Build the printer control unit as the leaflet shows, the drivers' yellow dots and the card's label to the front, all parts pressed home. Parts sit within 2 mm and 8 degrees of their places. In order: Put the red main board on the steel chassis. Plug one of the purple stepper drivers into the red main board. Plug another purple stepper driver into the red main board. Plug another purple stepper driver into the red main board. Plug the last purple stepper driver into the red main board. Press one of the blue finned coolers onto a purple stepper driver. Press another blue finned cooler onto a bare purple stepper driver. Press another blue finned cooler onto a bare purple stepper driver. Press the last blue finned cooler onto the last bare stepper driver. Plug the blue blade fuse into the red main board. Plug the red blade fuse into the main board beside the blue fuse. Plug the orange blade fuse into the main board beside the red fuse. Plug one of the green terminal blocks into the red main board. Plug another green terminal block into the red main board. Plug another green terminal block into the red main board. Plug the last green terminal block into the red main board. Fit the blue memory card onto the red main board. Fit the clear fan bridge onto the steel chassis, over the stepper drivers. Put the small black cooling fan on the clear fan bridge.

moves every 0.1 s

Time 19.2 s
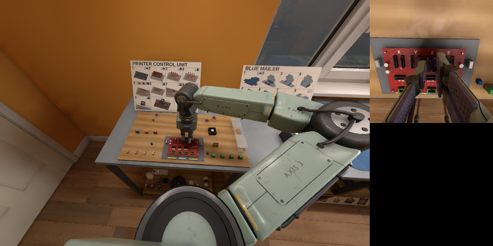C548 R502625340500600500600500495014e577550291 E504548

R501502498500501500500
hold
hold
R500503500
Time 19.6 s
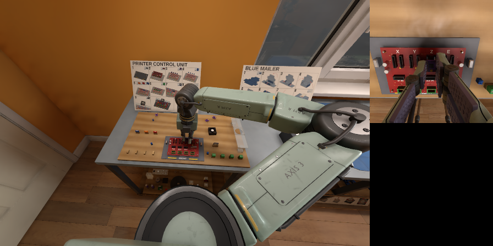C548 R502625339500600500600500494014e577550290 E504548

R500507500
R500508500
R500507500
R500507500
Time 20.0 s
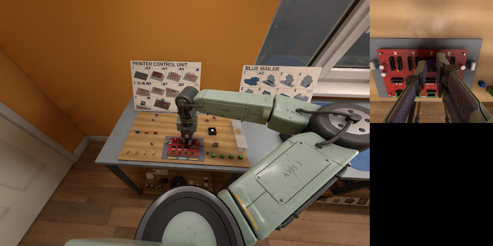C548 R502628339500600501600500494014e577551291 E504548

R500509500
hold
R500509500
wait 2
R500504500
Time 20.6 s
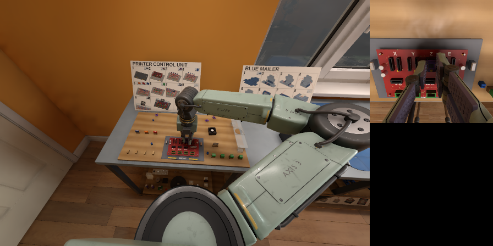C548 R502628339500600501600500494014e577551291 E504548

R500499500
R500498500
hold
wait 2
R500501500
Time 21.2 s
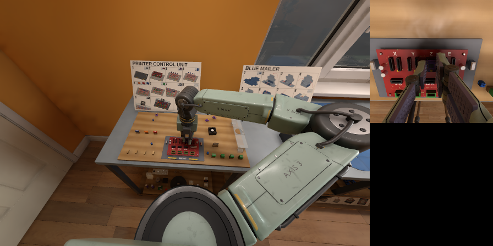C548 R502627339500600500600500494014e577551291 E504548

R500501500500500500510
R500501500500500500506
hold
hold
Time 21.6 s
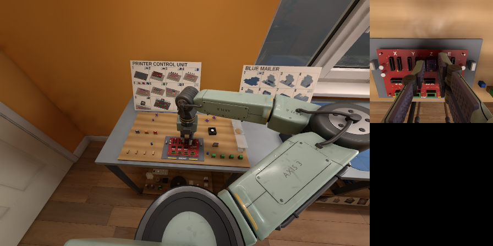C548 R502628339500600500600500494021e577551291 E504548

R500499500
R501491501500499500500
R503483503500495500508
R509485510500483500500
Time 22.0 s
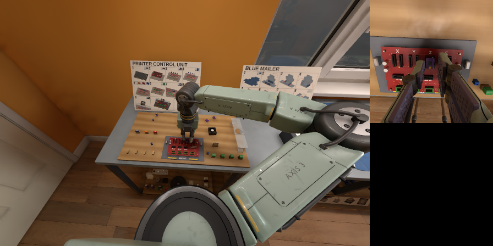C548 R503623340500600500600500501023e577549290 E504548

R516491517500471500500
R521495522500464500500
R521498523500462500500
R521499523500462499500
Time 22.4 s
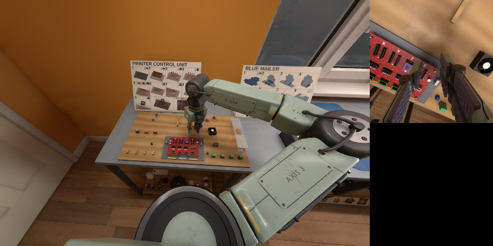C548 R512621350499600500585500552029e579554289 E504548

R521500523500462499500
R521501523500461500500
R521502522500461500500
R521502522501462500500
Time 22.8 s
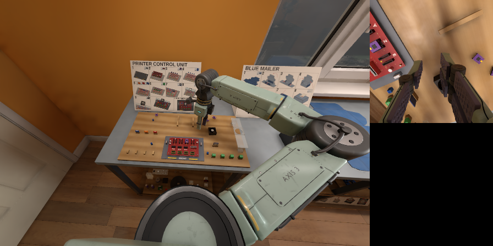C548 R521621360500600499542501591029e579559291 E504548

R521502523501462500500
R521502523501462499500
R521503522501462499500
R521504522500462500500
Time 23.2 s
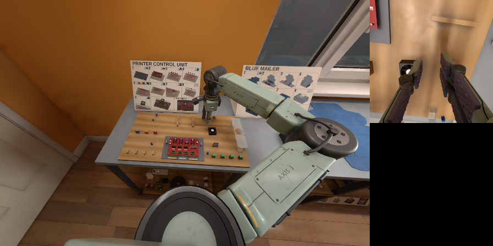C548 R529622369500600500493500600029e579564293 E504548

R521504522500462500500
R521505523501462500500
R520506522501462499500
R520507521501464499500
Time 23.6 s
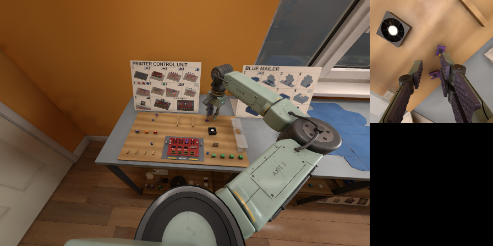C548 R540625380500600499434500575029e577567297 E504548

R517508519501468500500
R512508513501478500500
R507508508501487499500
R503505504500493499500
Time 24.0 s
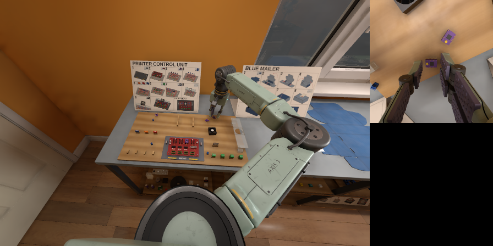C548 R544628385500600500416500554029e575570300 E504548

hold
hold
hold
hold
R501503501500501500500
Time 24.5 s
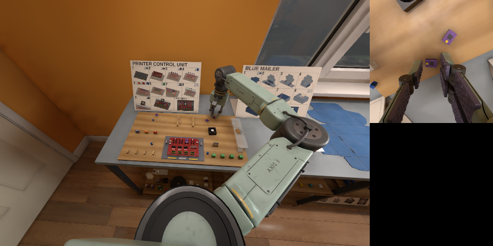C548 R544629385500600500415500552029e575570300 E504548

R502506502500502500500
R501508502
R500508501
R500505500
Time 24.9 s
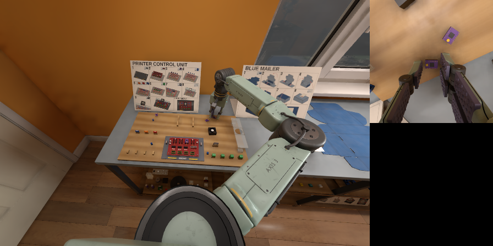C548 R545632386500600500415500553029e575572301 E504548

R500502500501500500471
hold
hold
hold
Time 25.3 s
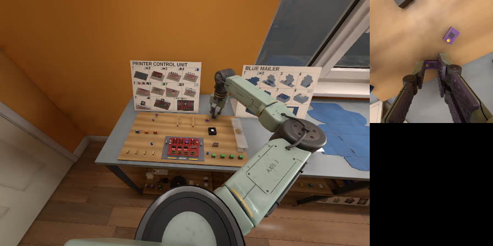C548 R545632386500600500415500553020e575572300 E504548

hold
hold
R500499499
R498492497500502500500
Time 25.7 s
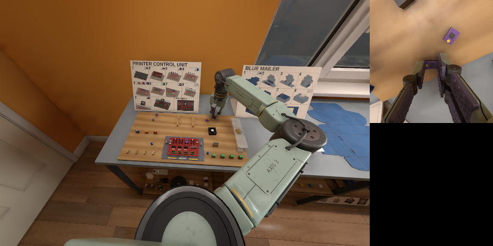C548 R545632385500600500416500554020e575572300 E504548

R494485493500505500500
R485482481499513500500
R476483468499521500500
R472487461500525500500e511495481
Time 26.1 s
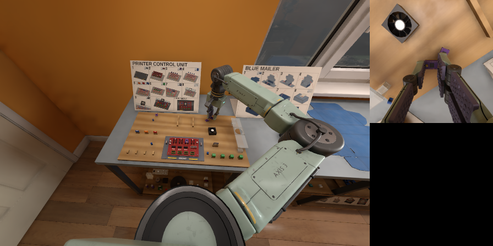C548 R537624375501600501431500572020e578567296 E504548

R469491458500527501500e511496480
R468495458499527501500
R468496458499528501500
R469498458499528501500
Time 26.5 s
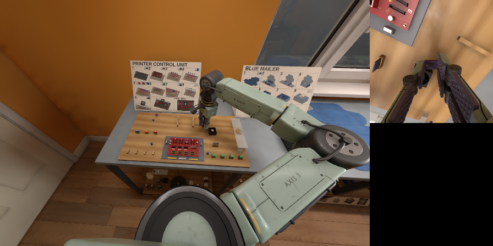C548 R523622357501600501466499594020e582565288 E504548

R468500458499528501500
R470502461499526501500
R475505467499522501500
R483507478499515501500
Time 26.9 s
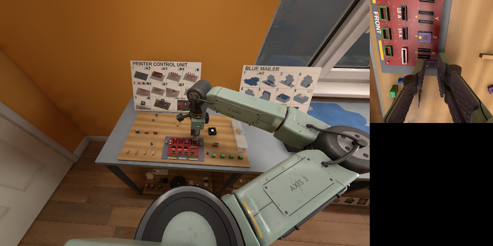C548 R512623341500600501501499600020e583561285 E504548

R490508487499508501500
R495505494499504501500
hold
hold
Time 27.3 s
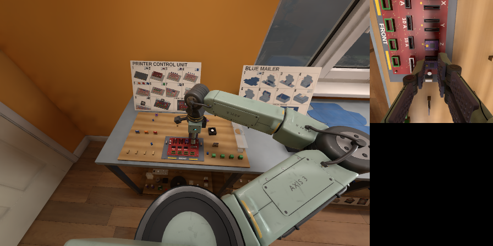C548 R510625339500600500506500600020e583562285 E504548

R501504500
R501507500
R500508500
R499507501
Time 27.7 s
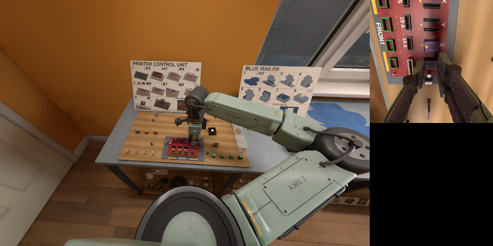C548 R510627339500600500506500600020e583563285 E504548

R500507500
R500510500500501500500
R500510500
hold
hold
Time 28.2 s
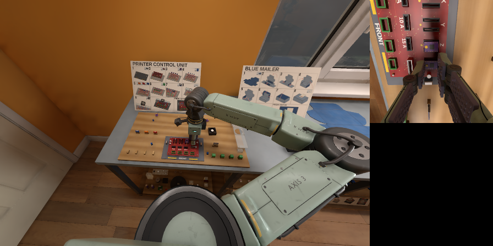C548 R510628339500600501507499600020e583563285 E504548

R500504500
R500499500
R500498500
R500499500500500500500
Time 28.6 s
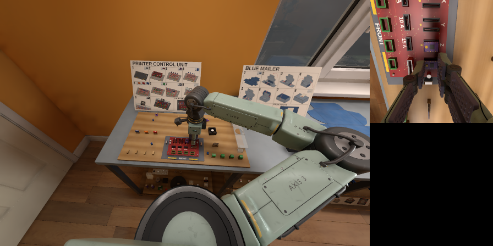C548 R510627339500600500507500600020e583563285 E504548

R500499500
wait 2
R500500500
R500501500500500500510
R500501500500500500506
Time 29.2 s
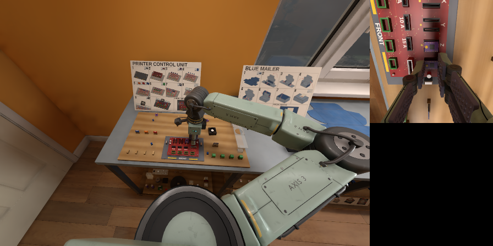C548 R510627339500600500507500600020e583563285 E504548

hold
hold
R500499500
R501492501500499500500
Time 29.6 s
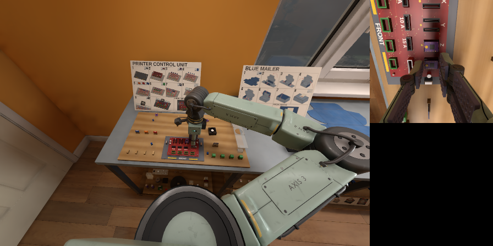C548 R510627339500600500506500600026e583563285 E504548

R502484503500495500503
R507485512500483500500
R512492520500470500500
R513497525500464500500
